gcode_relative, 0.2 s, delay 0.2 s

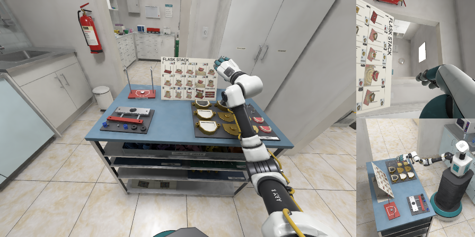R 653 -498 1123, 72 -63 -29, 68 56 47, 96, tips 15 -12 123, 21 106 124, 4 106 125, -13 107 122, -28 104 102. Base. Head -21 32. Camera 149 -37 1329, 70 -30 -64, -36 -93 5

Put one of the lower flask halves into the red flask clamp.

G91 G1 X-1.9 Y0.9 Z-34.0 A6.1 B7.0 C-3.0 S96.0
